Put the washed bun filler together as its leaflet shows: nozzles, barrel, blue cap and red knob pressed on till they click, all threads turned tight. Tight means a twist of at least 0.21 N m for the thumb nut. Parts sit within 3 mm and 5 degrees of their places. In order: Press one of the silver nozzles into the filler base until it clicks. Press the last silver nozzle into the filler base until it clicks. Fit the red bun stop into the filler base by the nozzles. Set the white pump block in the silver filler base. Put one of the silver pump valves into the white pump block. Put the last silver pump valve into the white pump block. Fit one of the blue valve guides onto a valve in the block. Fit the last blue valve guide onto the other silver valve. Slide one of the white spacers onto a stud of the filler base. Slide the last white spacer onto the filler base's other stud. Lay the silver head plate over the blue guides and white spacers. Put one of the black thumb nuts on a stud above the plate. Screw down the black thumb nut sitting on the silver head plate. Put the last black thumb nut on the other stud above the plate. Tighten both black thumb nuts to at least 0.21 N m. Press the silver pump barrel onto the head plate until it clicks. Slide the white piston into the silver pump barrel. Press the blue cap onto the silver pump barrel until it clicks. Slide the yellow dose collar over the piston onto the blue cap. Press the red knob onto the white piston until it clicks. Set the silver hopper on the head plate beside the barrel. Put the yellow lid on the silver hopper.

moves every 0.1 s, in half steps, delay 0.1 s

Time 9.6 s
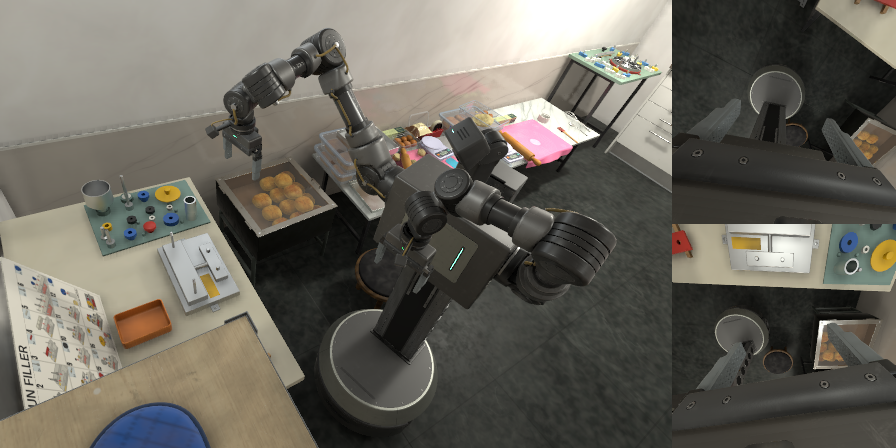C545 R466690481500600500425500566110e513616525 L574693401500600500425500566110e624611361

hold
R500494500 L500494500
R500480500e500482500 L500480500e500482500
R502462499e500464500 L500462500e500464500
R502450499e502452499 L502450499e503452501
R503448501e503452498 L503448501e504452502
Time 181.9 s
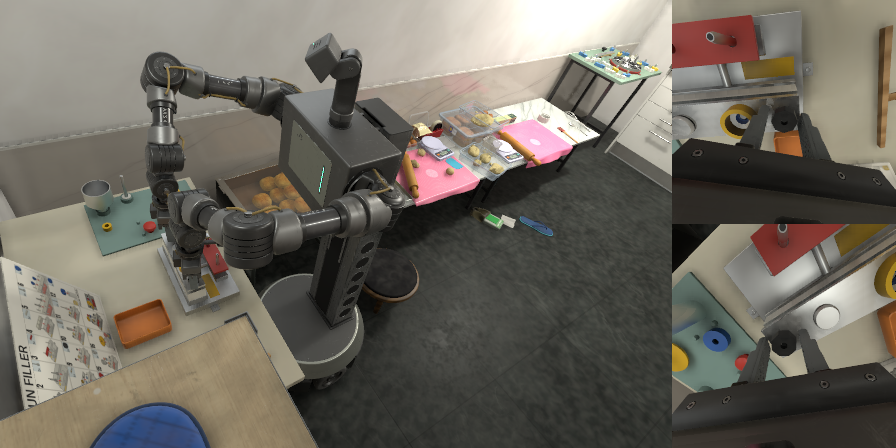C545 R416751463500600500550500414040e408646513 L442751422500600500552500415039e485658385

R500500500500390500500e498502501 L500500500500390500500e501498502
R500498500500390500500 L500498500500390500500e499496503
R501500502500390500500e500498500 L500500500500390500500e501498502
R500498500500388500500e498504501 L500498500500388500500
R502500499500390500500 L502500499500390500500e500500500
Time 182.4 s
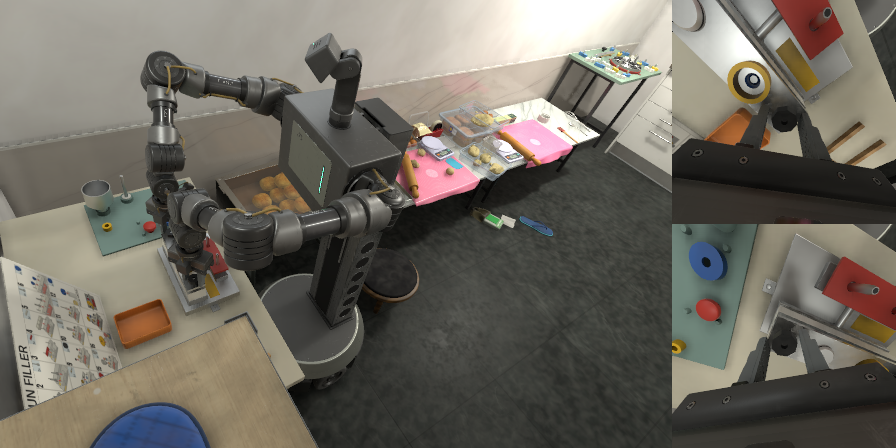C545 R416751463500600500600500493040e408646513 L442751422500600500600500496039e485658385

R500500500500388500500e500500500 L500500500500388500500e500500500
R500500500500388500500e499502503 L498500501500388500500e497496502
R500500500500390500500 L501500502500390500500e498500504
R498500501500392500500e500500500 L500500500500390500500
R500500500500390500500 L502500499500390500500e500500500
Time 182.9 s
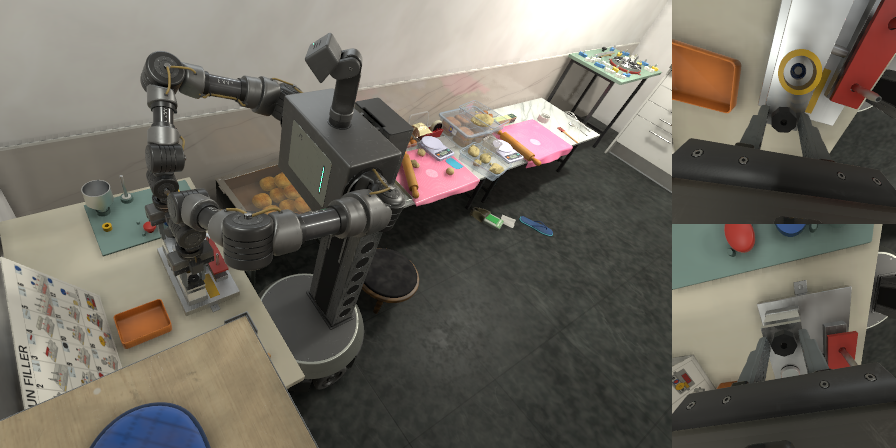C545 R415751463500600500561500579040e408645513 L442751422500600500558500581039e484658385

R502500499500390500500e502496499 L502500499500390500500e500496500
R502498499500390500500 L500498500500392500500
R501500502500414500500 L501500502500412500500
R501500502500454500500 L500500500500454500500
R500500500
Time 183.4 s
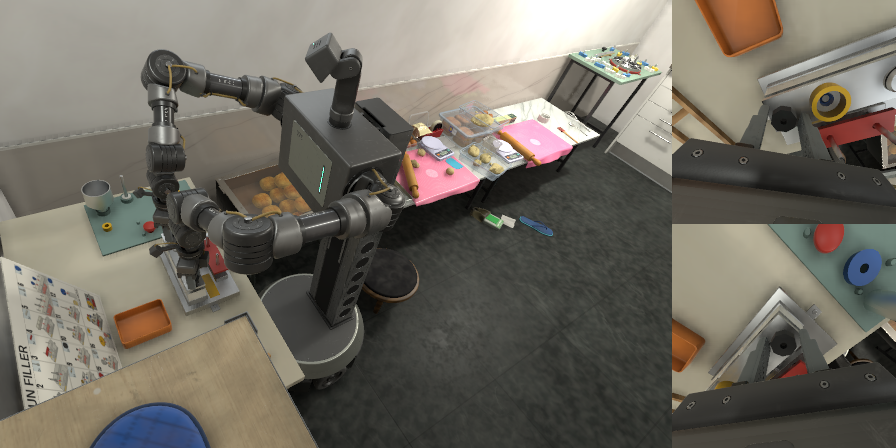C545 R416751463500600500497500600040e409643512 L442751422500600500494500600039e484660385

hold
R498500501500500500460 L501500502500500500460
hold
hold
hold
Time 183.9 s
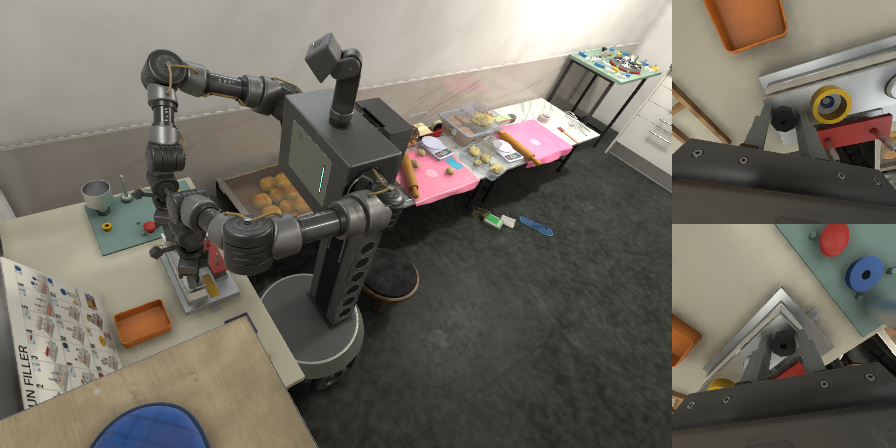C545 R415751463500600500496500600029e409643512 L442751422500600500494500600029e485660385

hold
hold
R500498500500524500500 L500500500500524500500
R500500500500566500500 L500500500500566500500e500482504
R500500500500598500500 L500500500502598499500
R500500500500608500500 L500500500502608499500
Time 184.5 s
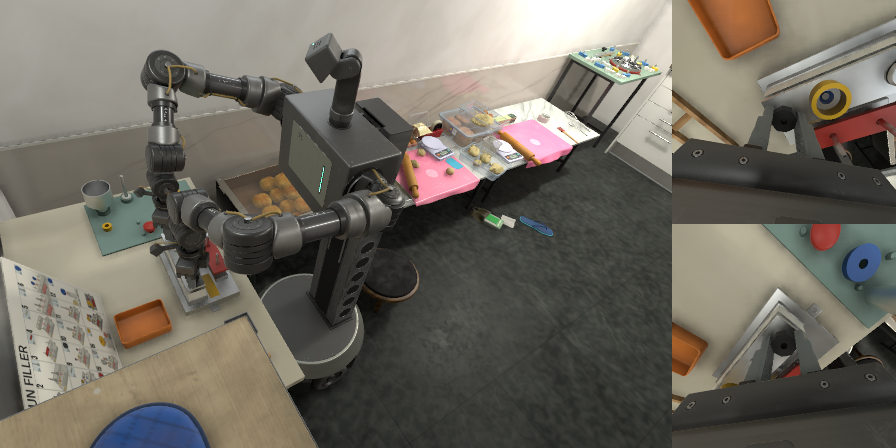C545 R415751463500600500525500597029e408646513 L442751422500600499523500597028e484657386

R500500500500610500500e492516507 L500500500502610499500e497476511
R500498500500610500500 L500500500502610499500
R500498500500612500500 L501500502502612499500
R500498500500610500500 L501500502500610500500
R500498500500610500500 L501500502500610500500e497474515
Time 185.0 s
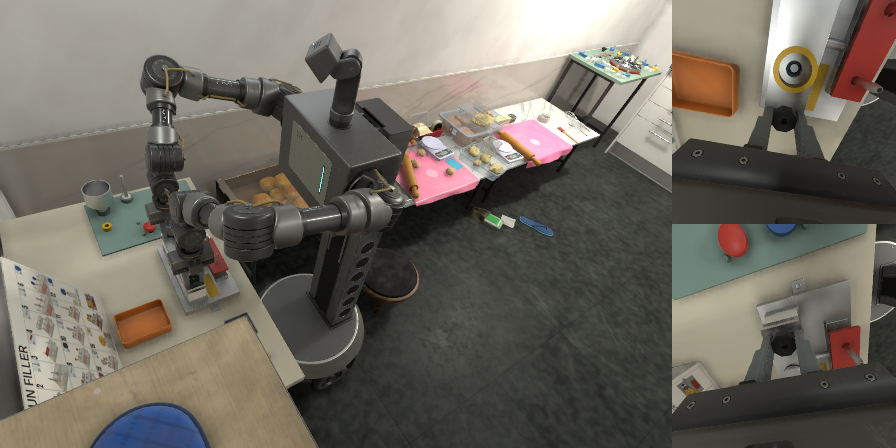C545 R415751463500600500597500524029e405651515 L442751422500600500597500526028e484652388

R500498500500610500500 L501500502500610500500
R500498500500612500500e494516506 L501500502500612500500
R500498500500610500500 L501500502500612500500
R500498500500612500500 L501500502500612500500
R500498500500610500500 L501500502500610500500
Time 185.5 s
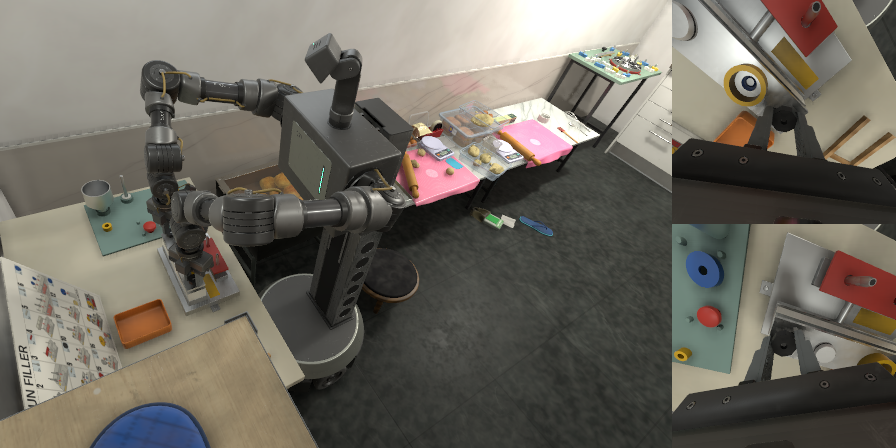C545 R415751463500600500574500432029e404656517 L442751422500600500575500434028e484646392

R500498500500610500500e496514505 L501500502499610498500e498490508
R500498500500612500500e500496500 L501500502499612498500e498502501
R500498500500610500500e502492499 L501500502500610500500
R500498500500608500500 L501500502500610500500e499498503
R500498500500610500500e500498500 L503500501500612500500e500500500
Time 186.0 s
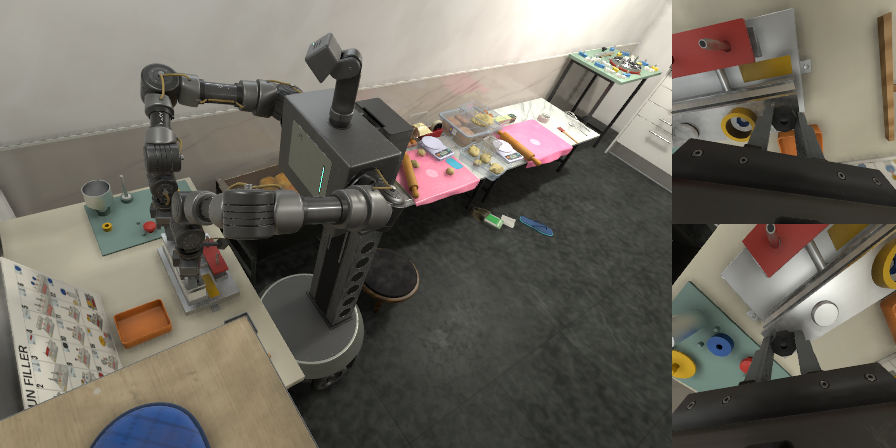C545 R416751463500600500495500400029e403658517 L442751422500600500497500400028e483644393

R500498500500612500500e500494500 L503500501500612500500e500502500
R500500500500612500500 L502500499500610500500e500502500
R500500500500610500500e498504501 L502500499500610500500e500502500
R500498500500610500500e502494499 L502500499500610500500e499504498
R500498500500610500500 L500500500500610500500e498502501
